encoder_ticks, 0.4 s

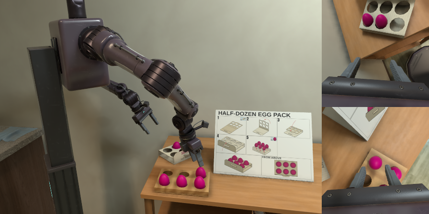R joints 40 69 -81 105 -38 -36 114, 407 -335 101, 29 -9 -95, -11 -99 6, 47. L joints 17 48 -66 111 -15 -47 17, 403 85 119, 46 -26 -85, -87 -33 -37, 74. Torso joints 919. Base. Camera -199 -1147 677, 45 84 -31, 87 -49 -5
2498,2837,1123,3239,1611,1636,3340,47,2243,2592,1297,3313,1877,1514,2243,74,919,0,0,2048

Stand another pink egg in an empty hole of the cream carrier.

2499,2802,1122,3203,1593,1618,3339,54,2243,2592,1298,3312,1876,1514,2243,74,919,0,0,2048
